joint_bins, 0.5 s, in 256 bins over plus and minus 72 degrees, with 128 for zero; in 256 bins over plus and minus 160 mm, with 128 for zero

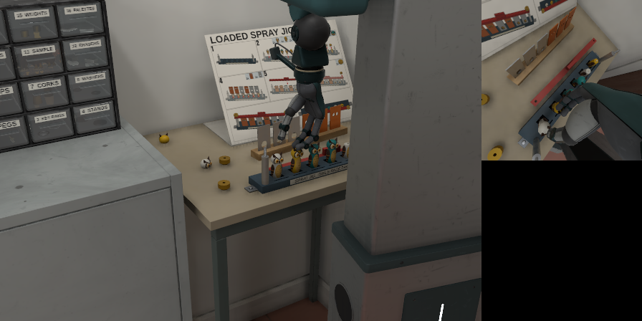R joints -6 74 124 -17 82, 327 64 99, -15 58 -80, 20 -77 -60, 36, tips 15 21 125, 24 74 125, 7 72 125. Torso joints 942. Base. Camera -693 450 551, 88 -23 -42, -26 -96 -2

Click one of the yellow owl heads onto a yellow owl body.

127 129 128 128 139 103 128 128 128 128 127 128 128 128 128 128 128 128 128
